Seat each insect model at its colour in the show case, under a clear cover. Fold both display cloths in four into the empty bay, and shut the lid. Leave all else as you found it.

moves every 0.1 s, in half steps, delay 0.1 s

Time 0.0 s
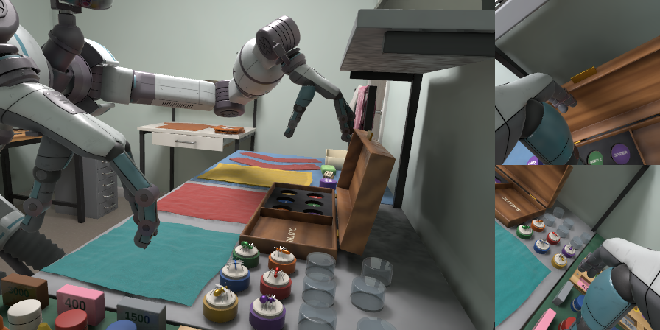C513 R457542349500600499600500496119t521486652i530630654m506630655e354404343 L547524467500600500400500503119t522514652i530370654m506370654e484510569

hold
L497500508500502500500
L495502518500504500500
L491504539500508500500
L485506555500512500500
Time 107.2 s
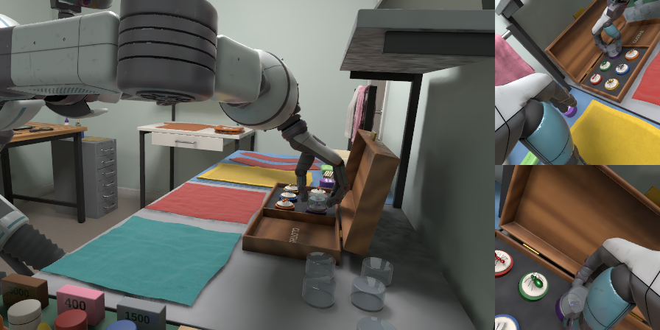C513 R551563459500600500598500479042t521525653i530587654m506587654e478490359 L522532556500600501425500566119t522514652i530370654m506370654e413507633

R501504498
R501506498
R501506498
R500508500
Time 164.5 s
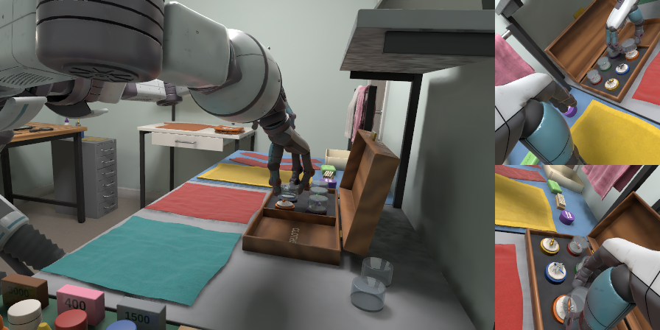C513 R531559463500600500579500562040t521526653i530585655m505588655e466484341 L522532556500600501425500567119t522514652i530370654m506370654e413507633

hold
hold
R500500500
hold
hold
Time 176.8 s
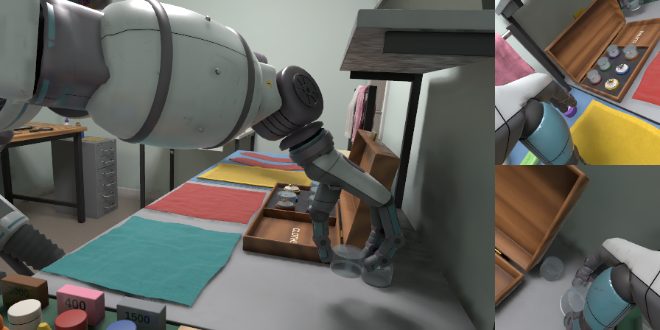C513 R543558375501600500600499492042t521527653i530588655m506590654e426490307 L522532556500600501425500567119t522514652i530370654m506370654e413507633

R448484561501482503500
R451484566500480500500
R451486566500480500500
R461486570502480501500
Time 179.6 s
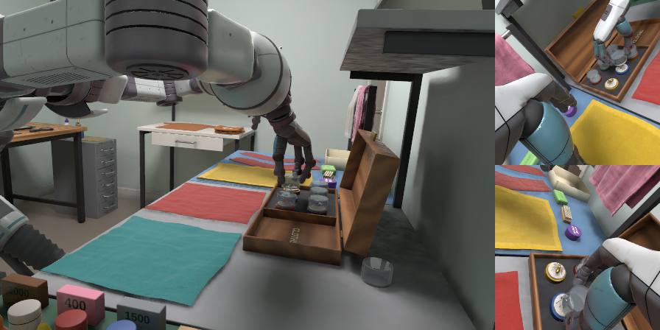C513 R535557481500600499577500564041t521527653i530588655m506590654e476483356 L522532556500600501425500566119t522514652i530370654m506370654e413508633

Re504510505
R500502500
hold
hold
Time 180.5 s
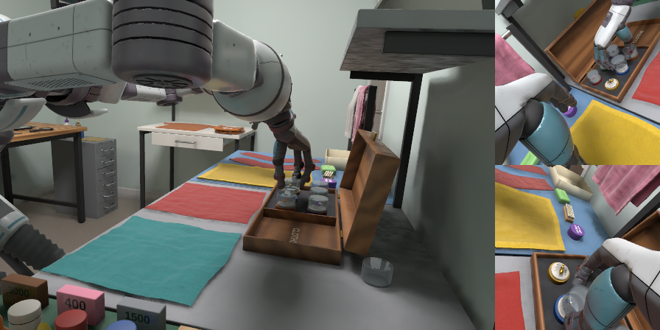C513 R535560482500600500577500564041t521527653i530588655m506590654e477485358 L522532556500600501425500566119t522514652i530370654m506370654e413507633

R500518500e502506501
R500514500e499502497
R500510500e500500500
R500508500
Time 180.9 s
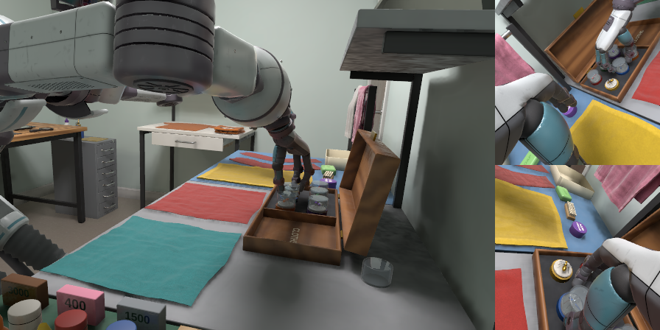C513 R535563483500600500577500564041t521527653i530588654m506590654e477487358 L522532556500600501425500566119t522514652i530370654m506370654e413508633

hold
R500504500
hold
R500502500
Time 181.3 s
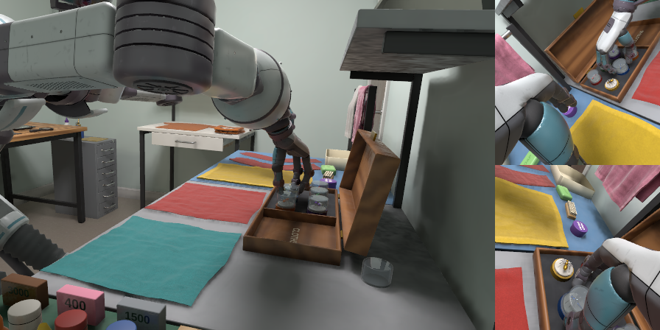C513 R535564483500600500577500564041t521527653i530588654m506590654e477487359 L522532556500600501425500566119t522514652i530370654m506370654e413507633

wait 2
Rt501504500i499498500m500498500
Rt500501500i500500501m500499500
Rt500499500i500501500m500501500
hold
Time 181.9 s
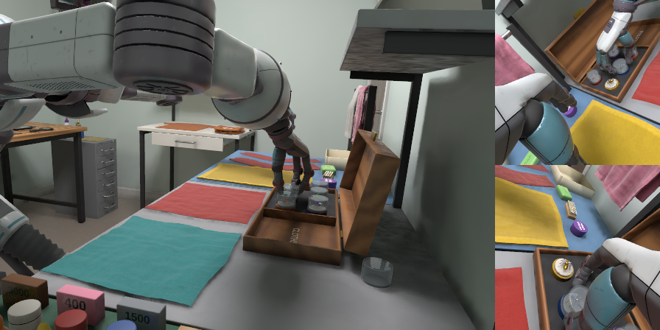C513 R535564483500600500577500564042t521526654i530588655m506590654e477487359 L522532556500600501425500566119t522514652i530370654m506370654e413507633

Rt500499500i500501500m500502500
Rt500499500i500502500m500502500
Rt500496500i500504500m500504500
Rm500502500
Ri500503500
Rt500499500i500502500
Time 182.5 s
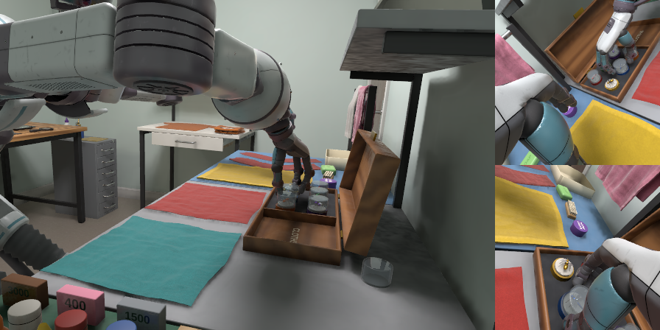C513 R535564483500600500577500564051t521521653i530593655m506594654e477487359 L522532556500600501425500566119t522514652i530370654m506370654e413507633

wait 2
R500492500
R500484500
R500474500m500501500
R500470500
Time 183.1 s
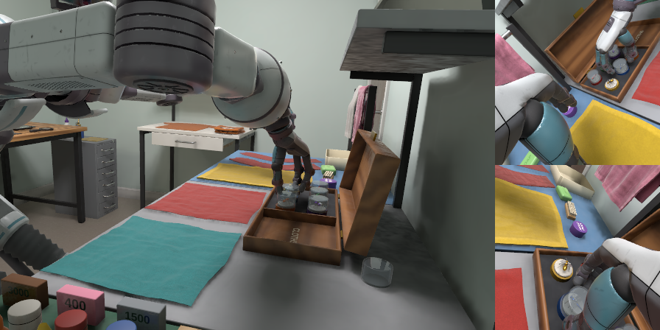C513 R535563483500600500577500564053t521521653i530594655m506594654e477487359 L522532556500600501425500566119t522514652i530370654m506370654e413507633

R500470500
R500478500
R500488500
hold
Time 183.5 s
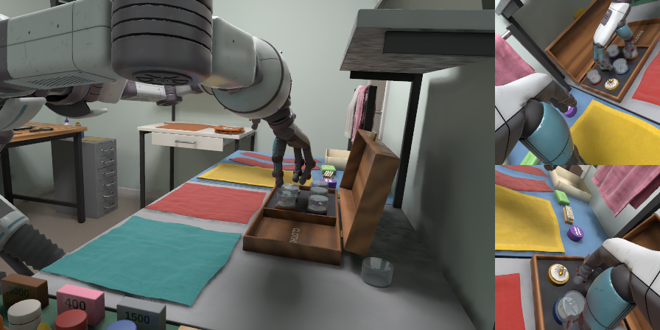C513 R534557483500600500577500564053t521521653i530594655m505595654e477484358 L522532556500600501425500566119t522514652i530370654m506370654e413507633

hold
hold
R498494489500504500500t500497500i500504500m500503500
R495488475500506500500t500494500i500507500m500506500e487490480
R491480456502510501500e477484463
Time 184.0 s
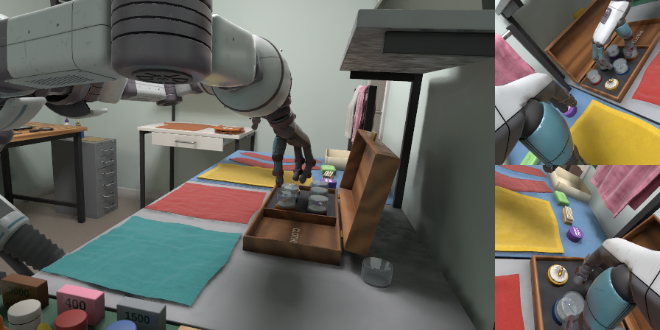C513 R534557482500600500577500564054t521520653i530595655m505596654e476484358 L522532556500600501425500566119t522514652i530370654m506370654e413507633

R486480441502514501500e469482453
R488488427502518501500
R490494421502518501500
R492502418503518502500
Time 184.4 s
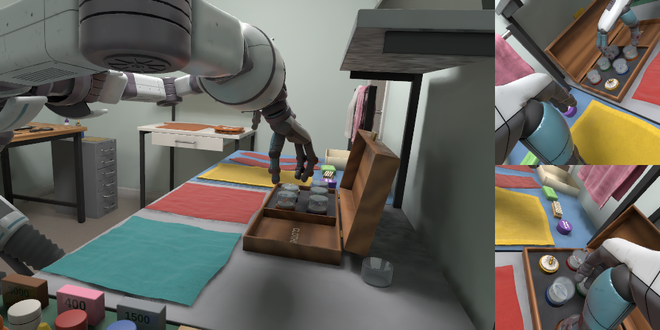C513 R532553471500600501583500556065t521515653i530601655m505601654e471481349 L522532556500600501425500567119t522514652i530370654m506370654e413508633

R492502418503518502500e453506437
R492502418503518502500e452504442
R490502417503518502500e448502441
R490504417503518502500e447506443
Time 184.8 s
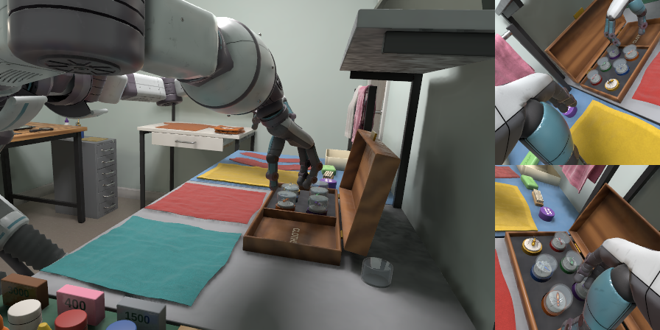C513 R531553455499600503589499545065t521515653i530601655m505601654e461483336 L522532556500600501425500566119t522514652i530370654m506370654e413508633

R492500418503518502500
R490504417503518502500
R492504418503518502500
R492502418502518501500e443506452
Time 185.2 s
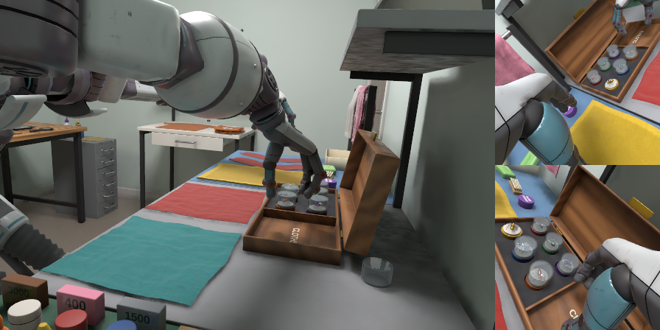C513 R529554438499600506594499534065t521515653i530601655m505601654e450485324 L522532556500600501425500566119t522514652i530370654m506370654e413507633

R491502420502518501500e442504454
R492500418503518502500e443508460
R492502418503518502500e442508461
R498502417503518502500
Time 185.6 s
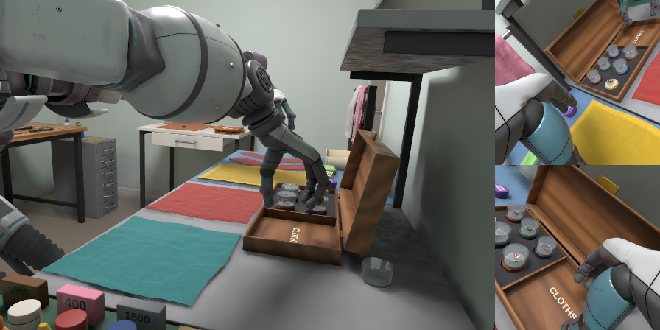C513 R527554422499600509598499521065t521515653i530601655m505601654e438487315 L522532556500600501425500567119t522514652i530370654m506370654e413508633

R501506419504518501500
R508514419506520502500
R515514419506522502500
R520514420506524502500e459510478
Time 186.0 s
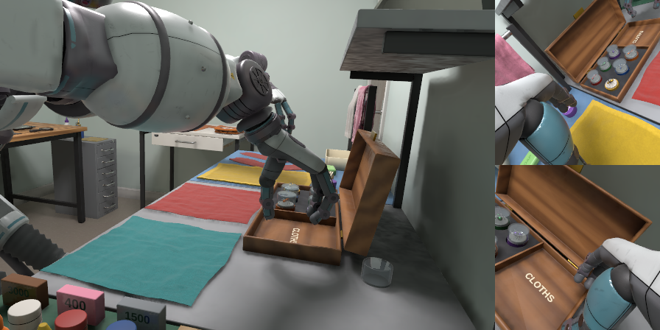C513 R527555405499599513600500509065t521515653i530601655m505601654e427490308 L522532556500600501425500567119t522514652i530370654m506370654e413507633

R522512423506522499500e467506485
R531512434503518499500
R546510444503512499500
R563514460
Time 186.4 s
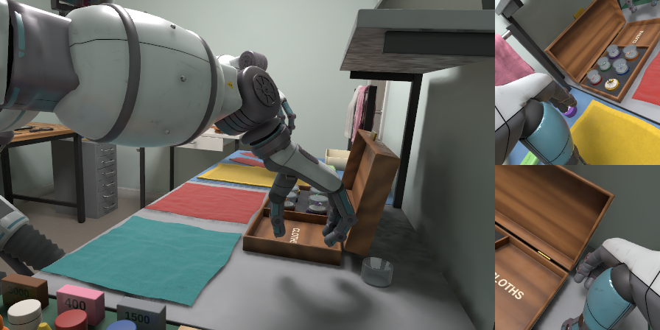C513 R532558390501599517600500494065t521515653i530601655m505601654e420492304 L522532556500600501425500567119t522514652i530370654m506370654e413507633

R575510470
R579508485e550492526
R582504496 Le500500500
R579500504e559490534
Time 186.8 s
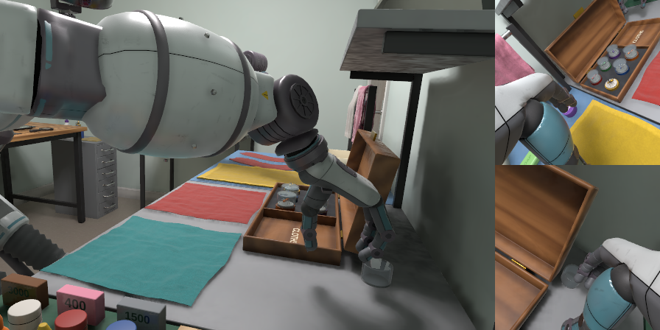C513 R546560384501598518600501492065t521515653i530601655m505601654e427492308 L522532556500600501425499567119t522514652i530370654m506370654e413507633

R572506504 Le503508499
R561498502
R539506499e528502519
R522496500 Le500498500
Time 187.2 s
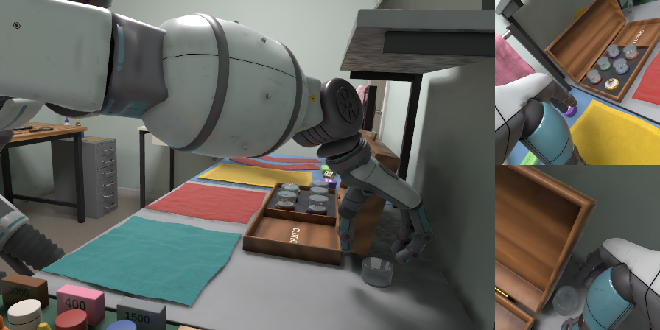C513 R560561385500598518600501492065t521515653i530601655m505601654e438492314 L522532556500600501425499566119t522514652i530370654m506370654e413508633

Re507496504
hold
hold
R500502500
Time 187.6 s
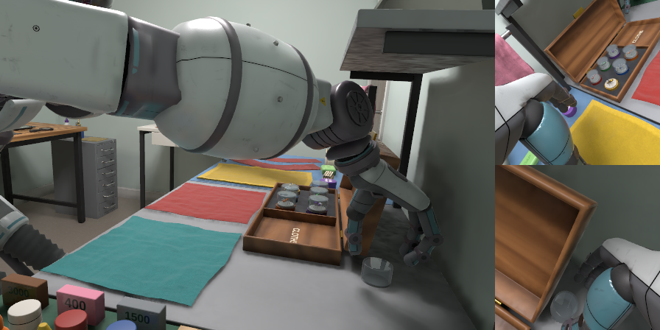C513 R563560385501598518600500491065t521515653i530601655m505601654e439491315 L522532556500600501425500567119t522514652i530370654m506370654e413507633

R500502500
hold
R499504502
R501508503
R501514506
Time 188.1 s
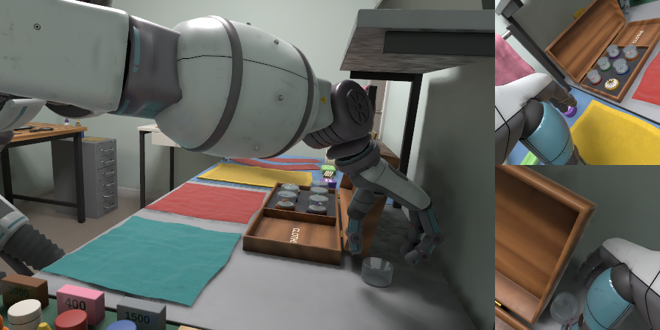C513 R563560385501598518600500491065t521515653i530601655m505601654e439491315 L522532556500600501425500566119t522514652i530370654m506370654e413507633

R502520508
R501524510
R502526508
R500528507
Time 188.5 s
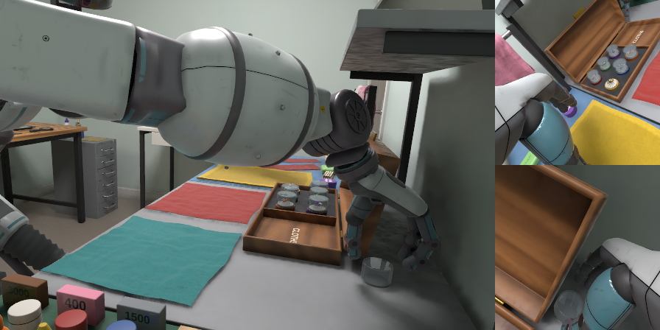C513 R563564386501598517600500492065t521515653i530601655m505601654e441493316 L522532556500600501425500566119t522514652i530370654m506370654e413507633

R499530504e507506504
R499526504
R502516501
R502510501
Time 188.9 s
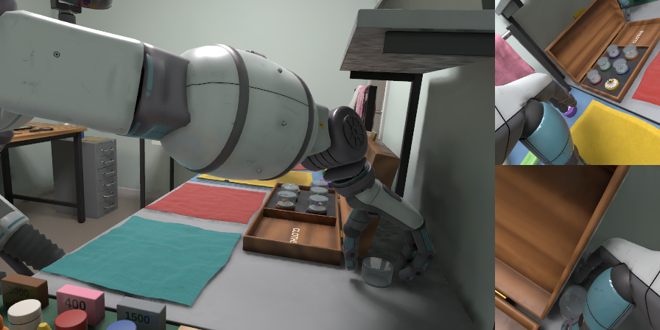C513 R563570387501598517600500491065t521515653i530601655m505601654e442494317 L522532556500600501425500566119t522514652i530370654m506370654e413507633

R500504500
hold
hold
hold
Rt500505500i500497500m500497500
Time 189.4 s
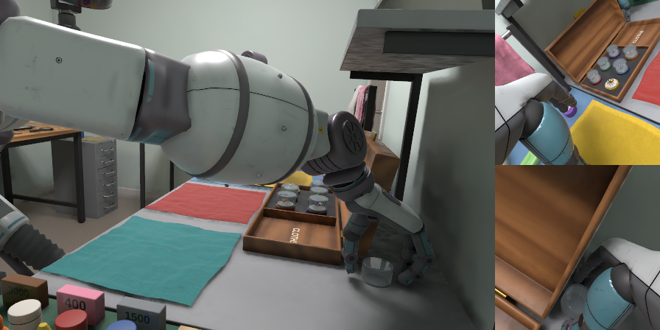C513 R563571388501598517600500491065t521515653i530601655m505601654e442495317 L522532556500600501425500566119t522514652i530370654m506370654e413507633

Rt500507500i500495500m500495500
Ri500495500m500495500
Rt500504500i500495500m500495500
Rt500503500i500495500m500495500
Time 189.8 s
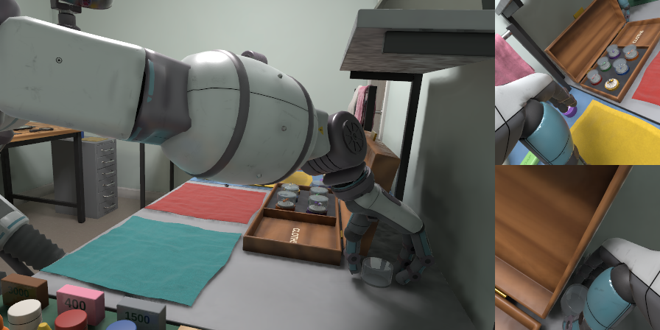C513 R563571388501598517600500491054t521521653i530596655m505596654e442495317 L522532556500600501425500566119t522514652i530370654m506370654e413507633

Rt500504500i500494500m500495500
Rt500504500i500494500m500495500
Rt500504500i500494500m500495500
Rt500499500i499500500m500495500
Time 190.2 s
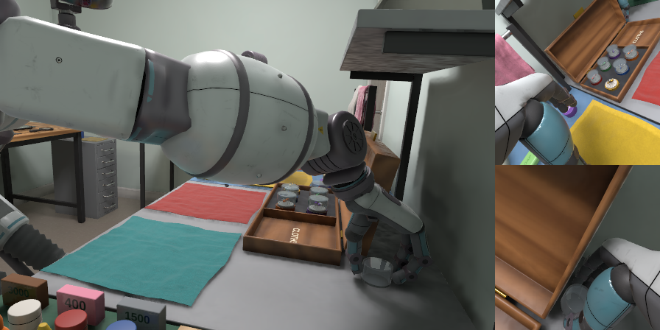C513 R563571388501598517600500491044t521525654i530590655m506589654e442495317 L522532556500600501425500566119t522514652i530370654m506370654e413507633

Rm500495500
Rt501504499i500496499m501500500
Rt501509499i500493499m500501500
Rt501512498i500493499m500500499
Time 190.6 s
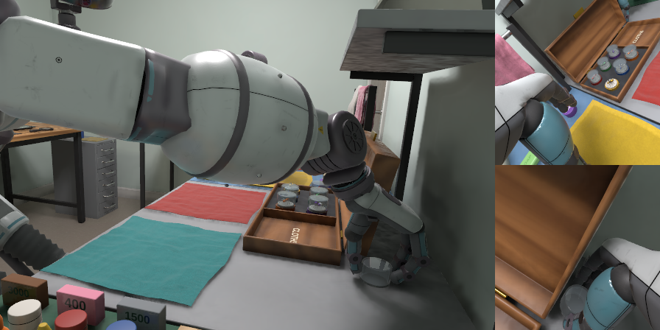C513 R563571388501598517600500491043t521524653i530589655m506587655e442495317 L522532556500600501425500566119t522514652i530370654m506370654e413507633

Rm500498499
Rt500509499i500493499m500497499
hold
hold
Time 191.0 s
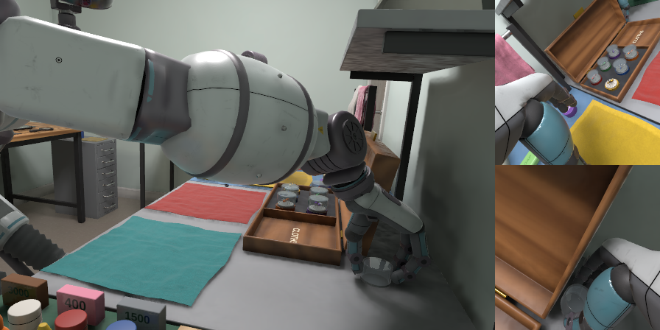C513 R563571388501598517600500491042t521525653i530589655m506587654e442495317 L522532556500600501425500566119t522514652i530370654m506370654e413507633

R499488494
R493476488
R477464485
R458462484
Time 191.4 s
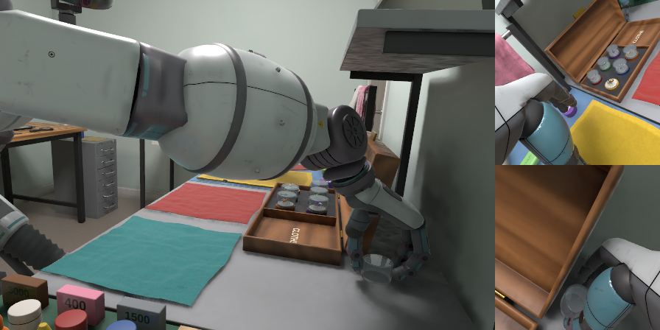C513 R563568386501598517600500491042t521525653i530589655m506587654e441494316 L522532556500600501425500567119t522514652i530370654m506370654e413507633

R438464488e447484467
R427470495e443484467
R420472505
R420472512499496502500
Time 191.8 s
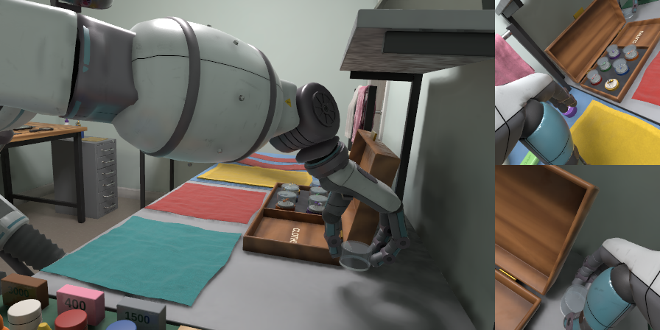C513 R550561384502598517600499491042t521525653i530589655m506587654e431492310 L522532556500600501425500567119t522514652i530370654m506370654e413507633

R423474519499494502500
R426474525502492501500
R434478538502490501500
R445480550501488503500t502510499e489490495
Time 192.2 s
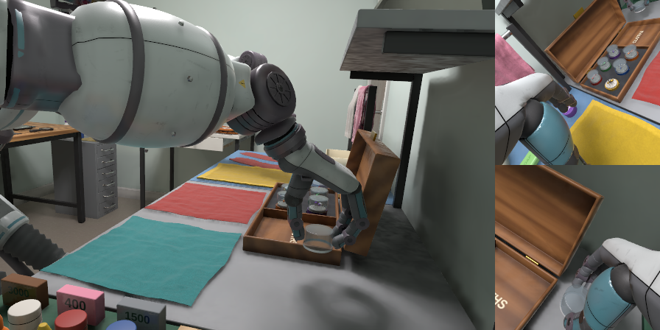C513 R535556388502598518600499495042t521525653i530589655m506587654e421492305 L522532556500600501425500566119t522514652i530370654m506370654e413507633

R459484566499484502500e509484504
R471488577499482502500
R475490582501480503500
R480488580502482501500
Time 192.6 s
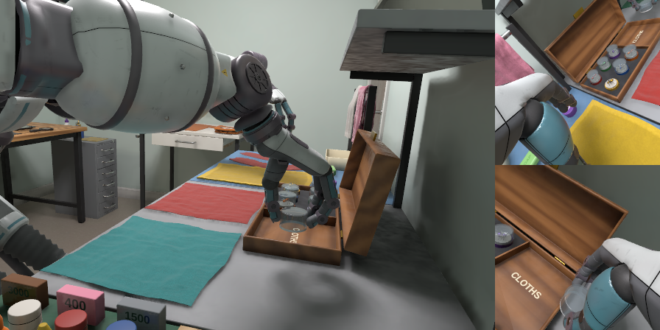C513 R527553401500599517600499506042t521525654i530589655m506587654e421490305 L522532556500600501425500566119t522514652i530370654m506370654e413508633

R488492580502482501500e547488526
R501496582500484500500e553486528
R510498586500484500500e564486538
R513502585502484501500e564494540
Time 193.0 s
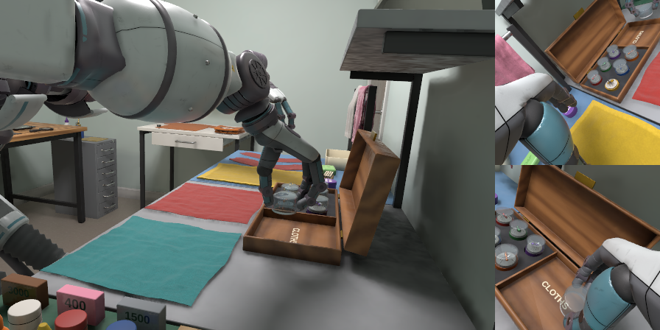C513 R525551418497599517598500518042t522525654i530589655m506587654e430488310 L522532556500600501425500566119t522514652i530370654m506370654e413507633

R514498584502484501500e562494541
R512498583500484500500e563488546
R512498583501484498500e560490547
R514500584501484498500e559492549
